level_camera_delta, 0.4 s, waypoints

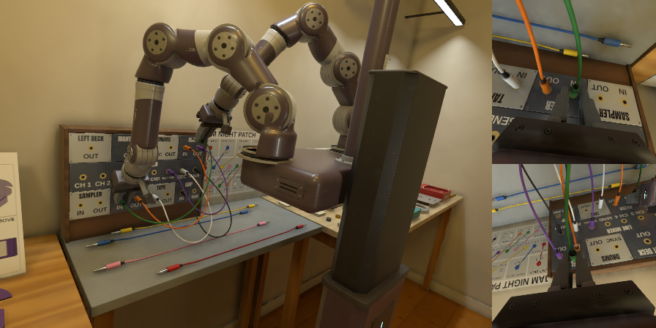R -135 121 923, -43 77 48, -75 -1 -66, 12. L -347 328 822, -42 77 47, -75 -1 -66, 22. Base. Camera 456, 3 21 98, 99 -12 0

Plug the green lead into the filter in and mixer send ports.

R423510433500500500488 L524366418500501500500 B500500501
